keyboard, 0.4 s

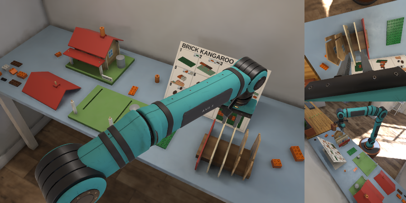R 275 729 570, -1 100 1, -90 -1 44, 28. Base. Camera 977, 0 74 68, 100 0 0

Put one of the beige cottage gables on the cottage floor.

> d55 f14 s12
